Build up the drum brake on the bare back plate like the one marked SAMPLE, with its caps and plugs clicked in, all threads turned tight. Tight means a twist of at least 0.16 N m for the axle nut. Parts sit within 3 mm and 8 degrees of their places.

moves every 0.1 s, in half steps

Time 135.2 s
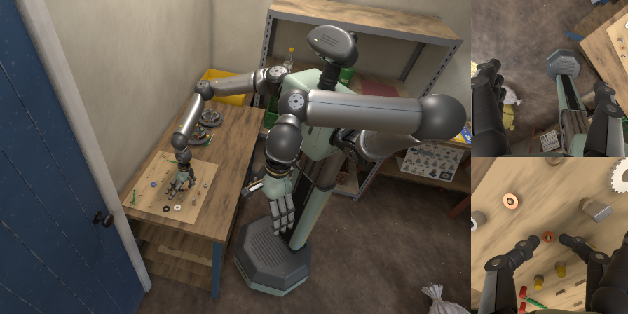C544 R459782470499600500422499437027t500476645i523602630m500521646r477599633e480670530 L536653354500600500448500586126t500576645i523426647m500426647r477426647e612577361

R504512502r500504496
R502508500
Rr500504497
hold
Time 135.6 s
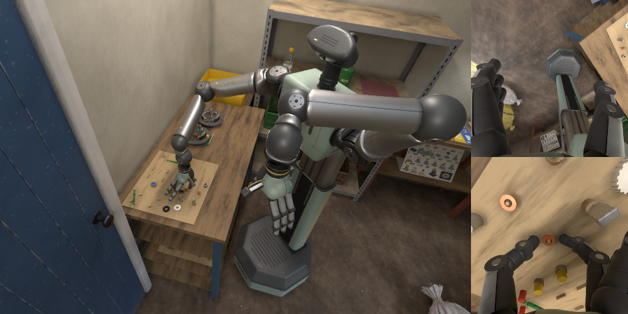C544 R459784470499600500422499437027t500476645i523602630m500521646r477599632e480672530 L536653354500600500448500586126t500576645i523426647m500426647r477426647e612577361

Rt500501500
Rt500504500m500496500
Rt500508500m500493500
Rt500511500m500490500
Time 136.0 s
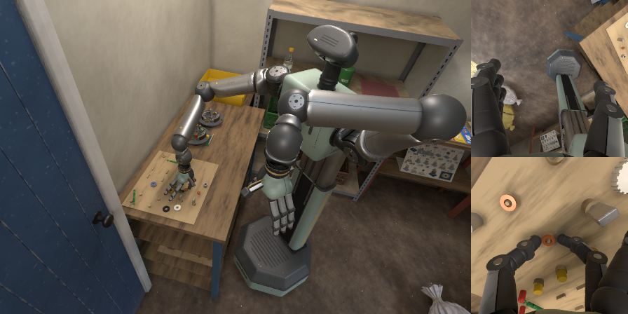C544 R459784470499600500422499437019t500480645i523602629m500517646r477603629e480672530 L536653354500600500448500586126t500576645i523426647m500426647r477426647e612577361

Rt500503499m500496499r500499501
Rt500506498i500495504m500491497r500494505
R502500502t500505498i500494505m500491496
Rt500506498i500494505r500494505
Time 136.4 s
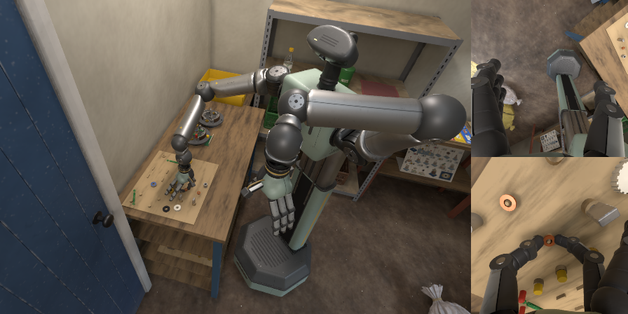C544 R459784470499600500422499437013t500483644i523598633m500514646r477598633e480672530 L536653354500600500448500586126t500576645i523426647m500426647r477426647e612577361

Ri500494505r500494505
Ri500494505r500494505
Ri500493505r500493505
Ri500493505r500493504
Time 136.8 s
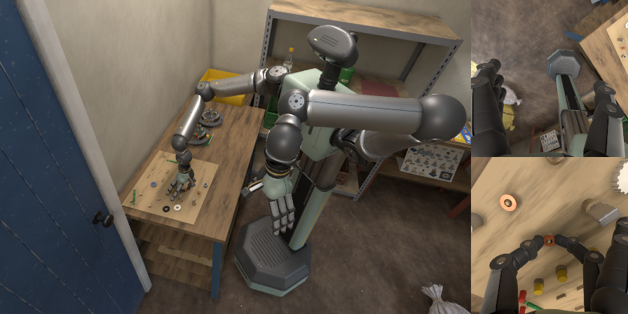C544 R459784470499600500422499437012t500484644i523591639m500514646r477591638e480672530 L536653354500600500448500586126t500576645i523426647m500426647r477426647e612577361

R502496500i500496503r500494504
Ri500496502r500493504
R502492500i500499500r500493504
R502490502r500495502
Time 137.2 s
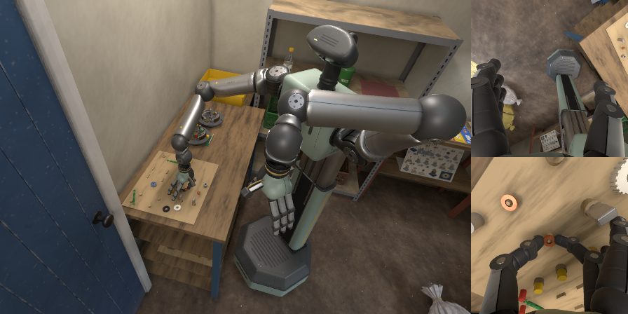C544 R459783470499600500422499437012t500484644i523587641m500514646r477583643e480671530 L536653354500600500448500586126t500576645i523426647m500426647r477426647e612577361

R502488502i500497502r500496502
R502484500i500494503r500497501
R502466502i500495503r500496502
R502448506500502500500
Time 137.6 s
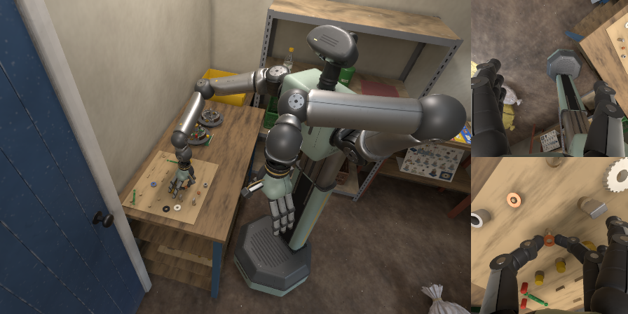C544 R459777470499600500422499438012t500484644i523582643m500514646r477579645e480669532 L536653354500600500448500586126t500576645i523426647m500426647r477426647e612577361

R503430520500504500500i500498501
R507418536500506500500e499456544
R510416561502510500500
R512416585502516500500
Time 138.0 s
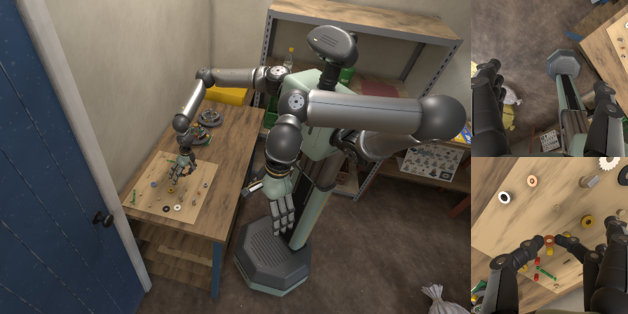C544 R460762478498600500419498441012t500484644i523581644m500514646r477578645e480661543 L536653354500600500448500586126t500576645i523426647m500426647r477426647e612577361

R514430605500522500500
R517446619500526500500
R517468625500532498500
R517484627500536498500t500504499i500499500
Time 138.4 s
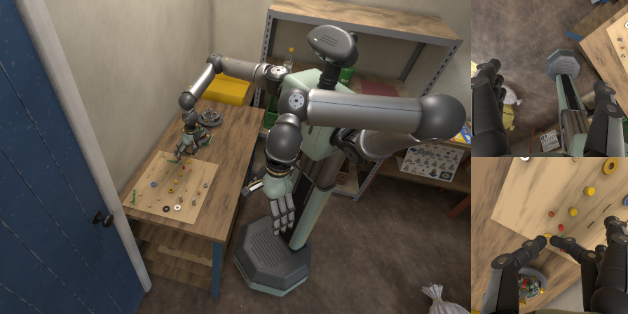C544 R463750507498600500407498462002t500488643i523581644m500507643r477578645e491653566 L536653355500600500448500586126t500576645i523426647m500426647r477426647e612578361

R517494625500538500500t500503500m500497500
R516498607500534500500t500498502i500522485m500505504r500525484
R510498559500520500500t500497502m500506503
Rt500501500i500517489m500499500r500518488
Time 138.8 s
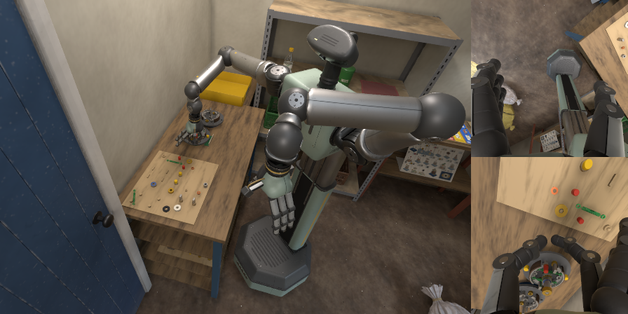C544 R465749525498600500402498481006t500487644i523598633m500510646r477598633e504649582 L536652355500600499448501586126t500576645i523426647m500426647r477426647e612578361

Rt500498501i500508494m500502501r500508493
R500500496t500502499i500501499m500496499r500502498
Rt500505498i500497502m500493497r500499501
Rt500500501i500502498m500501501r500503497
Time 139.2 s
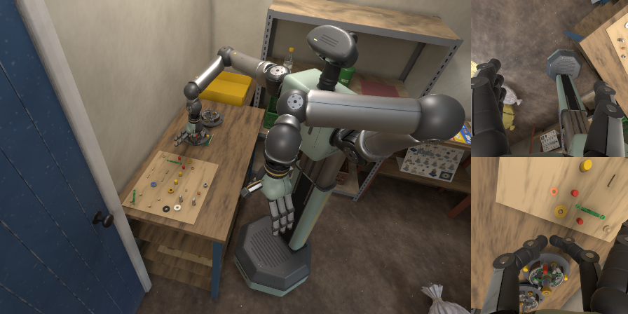C544 R465750525498600500402498481000t500489643i523597634m500506644r477599633e504650581 L535653354500600500448500586126t500576645i523426647m500426647r477426647e612578361

Rt500498501r500504496 L506498502
Rt500491503i500507494m500513505r500504496
Rt500471507i500504496m500531507
Rt500453505i500503497m500548504r500504496
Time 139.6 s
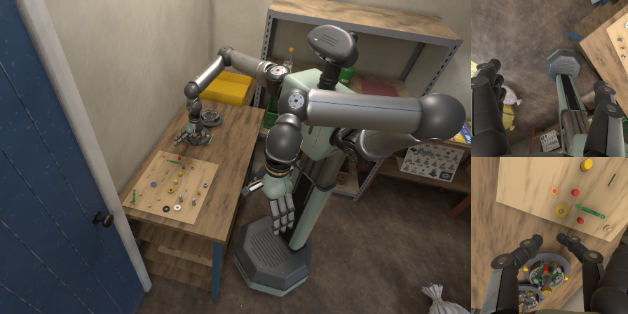C544 R465749525498600500402498481032t500475649i523602630m500525651r477599632e504650581 L536653355500600499448500586126t500576645i523426647m500426647r477426647e612578361

Rt500449500i500501499m500552498r500504496
Rt500460496
Rt500473494m500523494
Rm500511497
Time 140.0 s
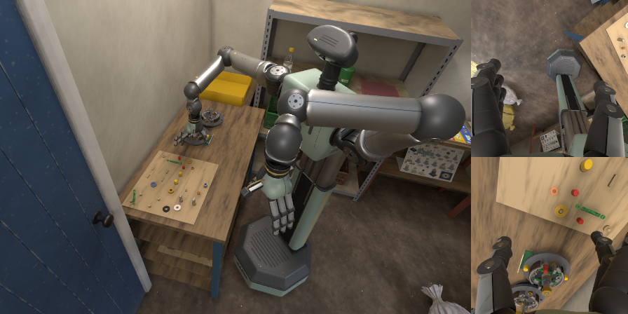C544 R465749525498600500402498481122t500430647i523603629m500570648r477599632e504650581 L536653354500600499448501586126t500576645i523426647m500426647r477426647e612578361

Rt500492497
Rt500498498m500499499r500503497
R502500498500496500500t500503499m500494500
R502504496500490500500t500506499m500491500
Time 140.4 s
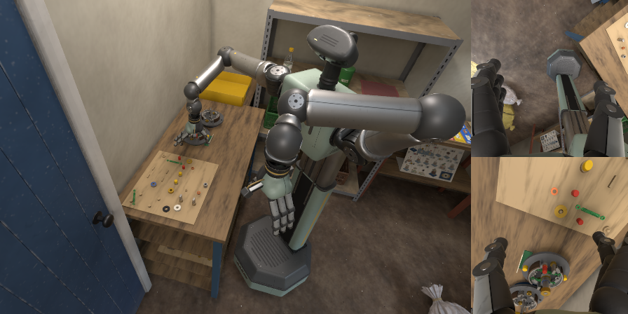C544 R465750525498600500402498479123t500429645i523603629m500569647r477599633e503650581 L536653354500600499448500586126t500576645i523426647m500426647r477426647e612578361

R501514492500478500500t500509500m500490500
R501526486500466500500t500510500m500489500
R500542478500450500500t500509500m500489500
R498554472502436500500t500507500m500489500
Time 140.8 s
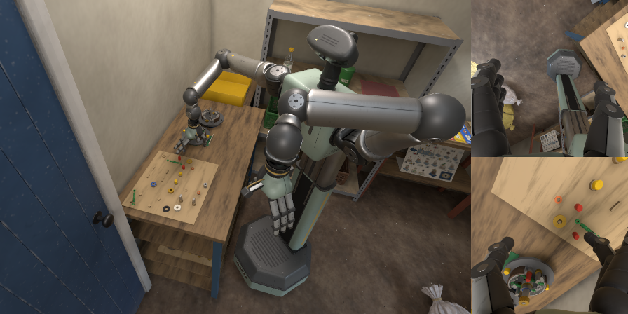C544 R465756522499600500411499455102t500438646i523603629m500558647r477599633e501652578 L536653355500600499448500586126t500576645i523426647m500426647r477426647e612578361

R498562468502430500500t500506500m500489500
R498564466502428500500t500506499m500489499
R498564468500428500500t500507499m500489495
R498560472500434500500t500508499m500489490e473522460
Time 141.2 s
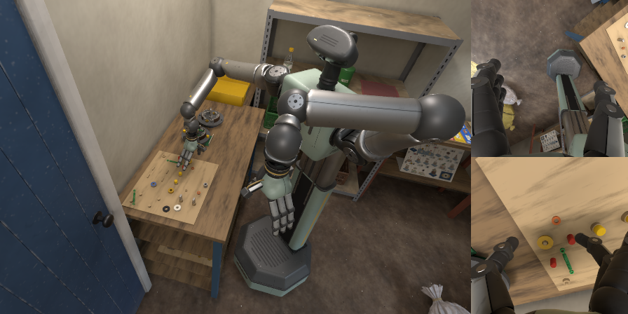C544 R463771515500600501447501415082t500445645i523603629m500544646r477599633e494659569 L536653354500600499448501586126t500576645i523426647m500426647r477426647e612578361

R500550478500444500500t500509500m500489487
R499536482500458502500t500509498m500490488
R501524492500474502500t500509495m500490493
R504512498500486500500t500509492m500490497
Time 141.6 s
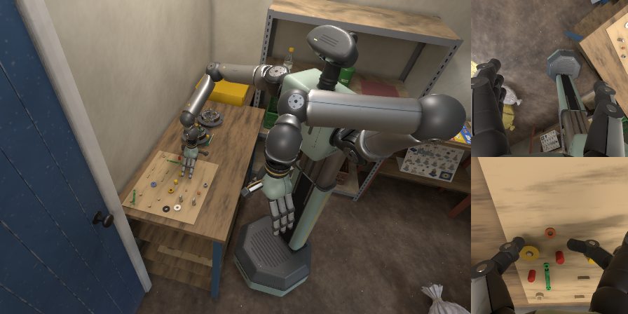C544 R463780511500600501479501402056t500456643i523603629m500529631r477599633e490662563 L536653354500600500448500586126t500576645i523426647m500426647r477426647e612578361

R502504498500494500500t500509489m500491499
R502500498t500510487m500494499
Rt500510491
Rt500509495
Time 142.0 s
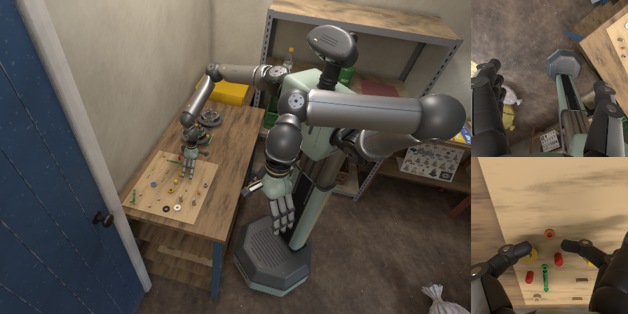C544 R463781511500600501480501402036t500468629i523603629m500522631r477599633e490663563 L536653354500600500448500586126t500576645i523426647m500426647r477426647e612578361

Rt500507499m500499500
Rt500506500
R502498500
R502504500t500505499i500497502m500496498r500502498
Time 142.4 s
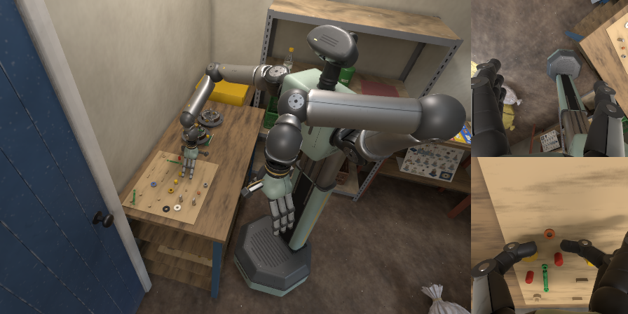C544 R463781511500600501480501402029t500475629i523603629m500522630r477599633e490663563 L536653354500600500448500586126t500576645i523426647m500426647r477426647e612578361

R502512500t500500501i500499500m500499500r500504496
R502518500t500499500i500501500
R502522500t500501500i500500501m500498500r500504497
R502520500i500501499m500501501
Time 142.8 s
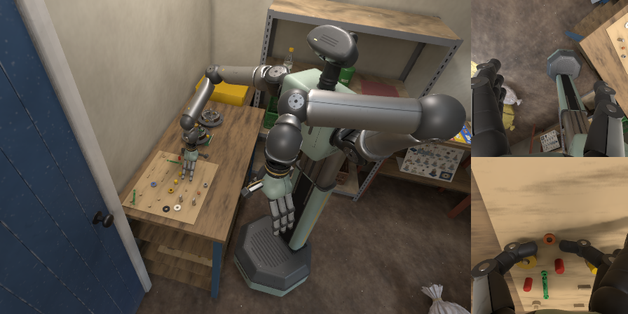C544 R463785511500600502480502402027t500475629i523602630m500520630r477599632e490665561 L536653354500600500448500586126t500576645i523426647m500426647r477426647e612578361

R502516500r500504496
R502510500t500501500i500501499
R502506500
R502502500m500501500
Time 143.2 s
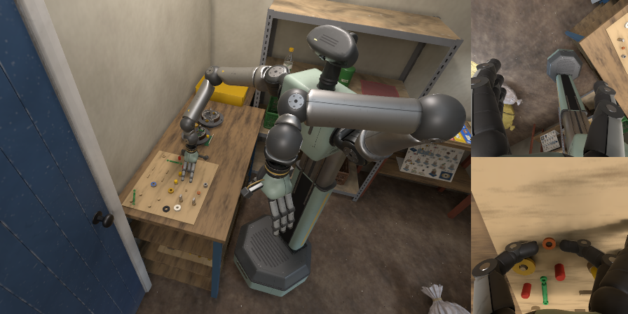C544 R463788511500600501480501402027t500476629i523603629m500521631r477602630e489666560 L536653354500600499448500586126t500576645i523426647m500426647r477426647e612578361

R504500500
Rt500502500m500498500
Rt500505500m500495500
R502500500
Rt500504500m500495500
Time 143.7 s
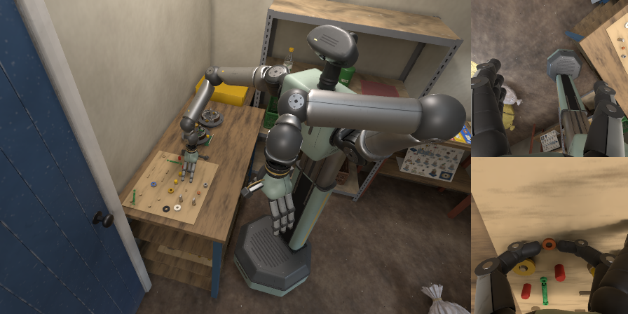C544 R463788511500600501480501402019t500480629i523603629m500517630r477602629e489667560 L536653354500600500448500586126t500576645i523426647m500426647r477426647e612578361

Rt500503500m500495500
Rt500503500m500495500
Rt500503500m500495500
Rt500499500m500500501
Rt500500499i500498502m500498498r500499501
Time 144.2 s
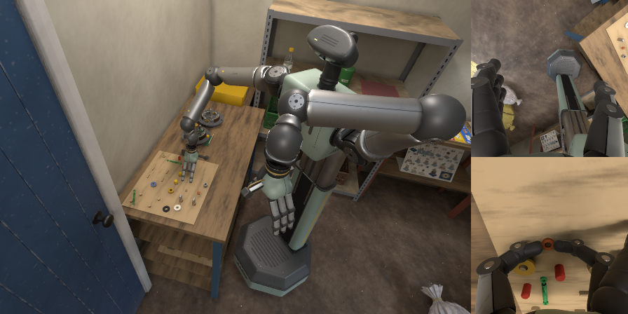C544 R463788511500600502480502402013t500482629i523603629m500513631r477602629e489667560 L536653354500600500448500586126t500576645i523426647m500426647r477426647e612578361

Rt500502498i500495505m500496497r500496504
Ri500494505r500494505
Rt500503499i500494505m500496499r500494505
Ri500494505r500494505
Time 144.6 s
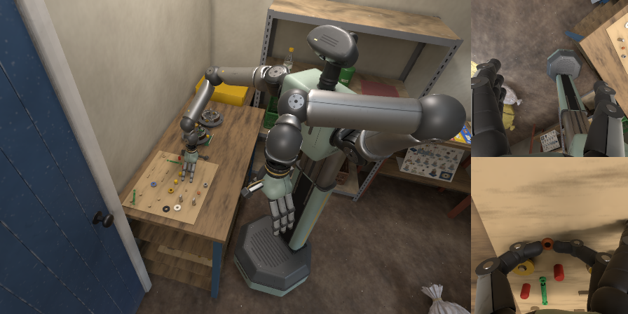C544 R463788511500600501480501402012t500482628i523599632m500512630r477599632e489667560 L536653354500600500448500586126t500576645i523426647m500426647r477426647e612578361

Ri500494505r500494505
Rt500503499i500494505m500496498r500494505
Ri500493505m500495498r500494505
R502500504r500494505
